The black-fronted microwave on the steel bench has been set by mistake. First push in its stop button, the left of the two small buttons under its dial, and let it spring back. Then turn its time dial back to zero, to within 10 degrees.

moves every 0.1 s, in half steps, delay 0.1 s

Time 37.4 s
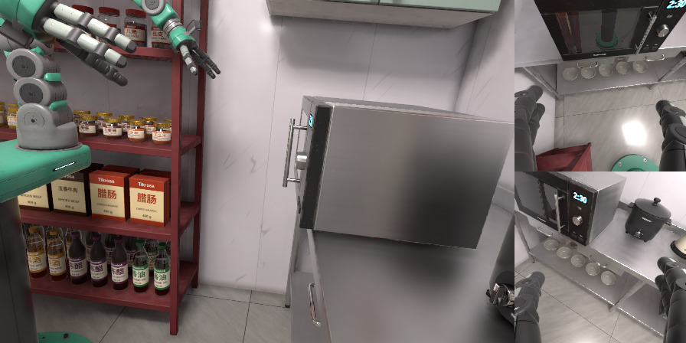C516 R451496368584550523540475412126t500425646i512574647m488574647e336435342 L461493501566573483473502404126t500575645i512426647m488426647e358417522

hold
R511504503502500501500t500506500i500494500m500494500
R526510510506502500500t500512500i500489500m500489500
R547520523512504502500t500511500i500489500m500489500
R567530533518506503500t500510499i500490499m500490499
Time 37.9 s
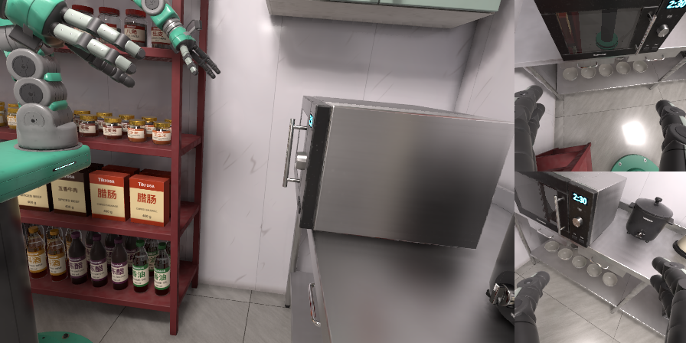C516 R457498371583549525539479410111t500435646i512564647m488564647e343436341 L461493501566573483474502404126t500575645i512426647m488426647e358417522

R582540546519508506500t500507500i500489500m500489500
R584548555519510506500t500506500i500489500m500489500
R582556560517510507500t500505500i500488500m500488500
R576560565514510508500t500506500i500489500m500489500
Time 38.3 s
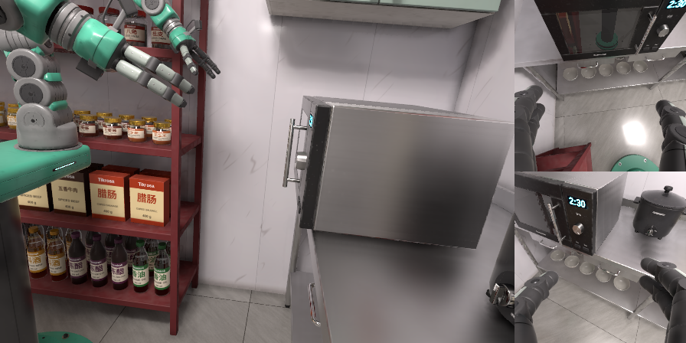C516 R474507381582550527535493407091t500443646i512551647m488551647e366439343 L461493501566573483474502404126t500575645i512426647m488426647e358417522

R571564568510512507500t500507500i500489500m500489500
R566566570508512507500t500508500i500488500m500488500
R559570574506510506500t500509500i500488500m500488500
R551572578504510507500t500509500i500488500m500488500
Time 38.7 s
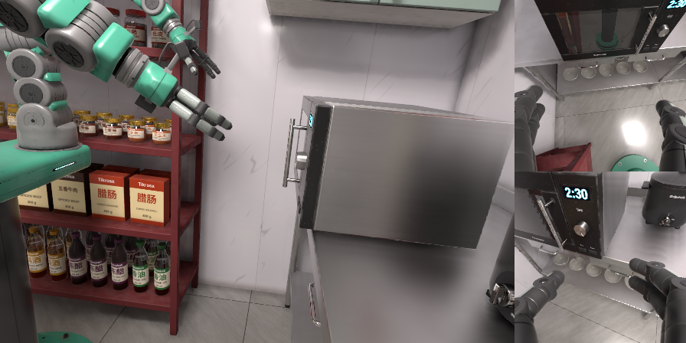C516 R488521395581553525529501404068t500452646i512538647m488538647e388444353 L461493501566573483474502404126t500575645i512426647m488426647e358417522

R544572582502510507500t500509500i500488500m500488500
R539574585500510506500t500509500i500488500m500488500
R532576587498510506500t500511500i500487500m500487500
R528574588496510505500t500512500i500487500m500487500
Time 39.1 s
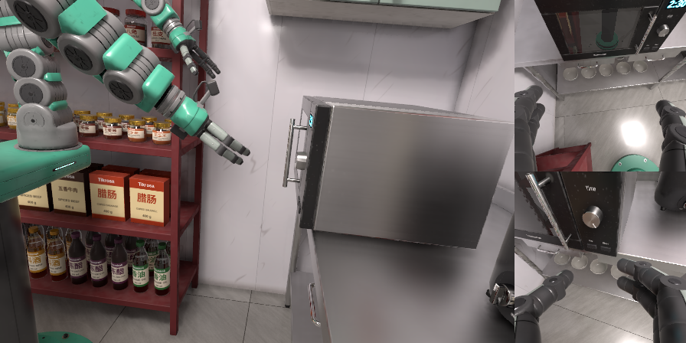C516 R496536412579557521523504403044t500463646i512524647m488524647e405450371 L461493501566573483474502404126t500575645i512426647m488426647e358417522

R520570586494510505500t500512500i500494500m500494500
R514562577495508503500t500513500i500495500m500495500
R505554564496506501500t500513500
R501538546496504501500t500504499i500495499m500495499e520520571
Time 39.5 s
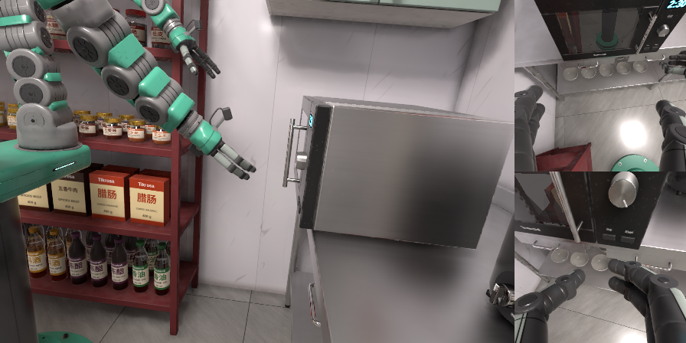C516 R500549427579560515518501402021t500478646i512516647m488516647e416457392 L461493501566573483474502404126t500575645i512426647m488426647e358417522

R500520527t500510495i500490496m500490496
R499510510t500502499i500499499m500499499
R499504502t500508498i500496499m500496499
Rt500511497i500494498m500494498
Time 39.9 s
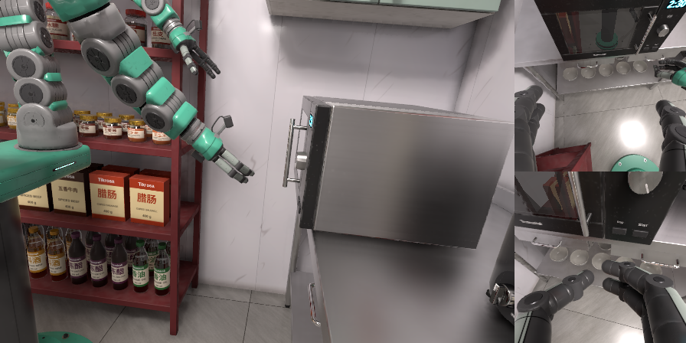C516 R500551430579560513517500401009t500485644i512511645m488511645e417458397 L461493501566573483474502404126t500575645i512426647m488426647e358417522

Rt500497502i500504502m500504502
R508508500t500497502i500504501m500504501
R521518498t500494503i500507502m500507502
R540530498
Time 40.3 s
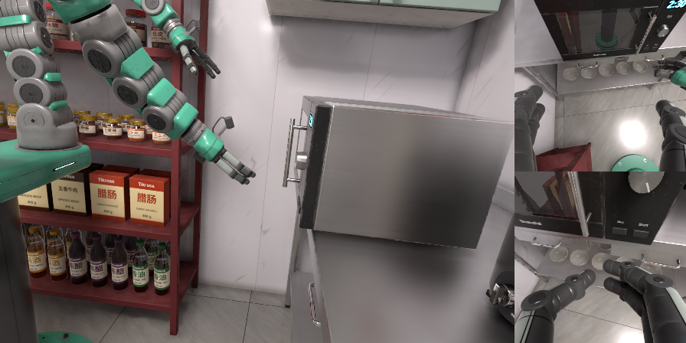C516 R502553431579560514517500401010t500485645i512513646m488513646e419460398 L461493501566573483473502404126t500575645i512426647m488426647e358417522

R558538495
R569542494
R573546493
R571536494
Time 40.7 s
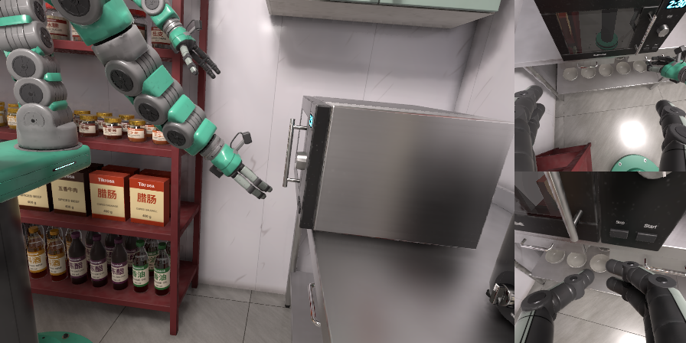C516 R515562429578561514517500401013t500485645i512514646m488514646e429469399 L461493501566573483474502404126t500575645i512426647m488426647e358417522

R562526496
R550512494
R535506496
R524502497
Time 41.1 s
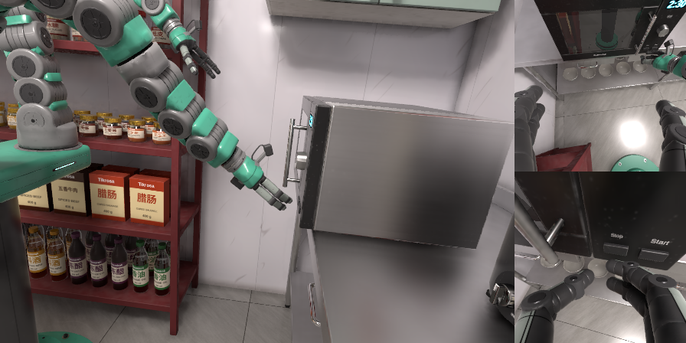C516 R526566429578561514517500401013t500485645i512514646m488514646e435475400 L461493501566573483474502404126t500575645i512426647m488426647e358417522

R520500498
R515500498
hold
R498498501
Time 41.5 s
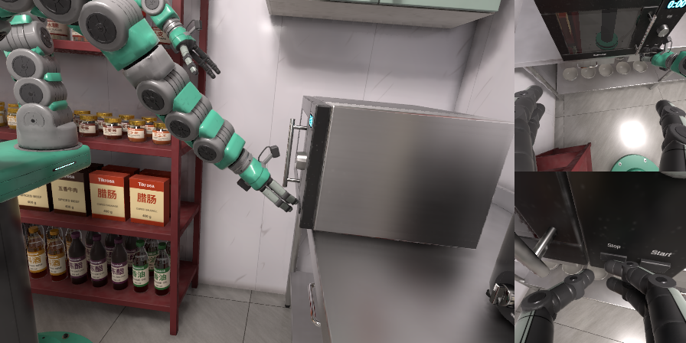C516 R528566428579560513517500401012t500485645i512512645m488514646e436476401 L461493501566573483473502404126t500575645i512426647m488426647e358417522

R485498502i500503502
R472496502i500503502
R463496503
R470496503i500501500
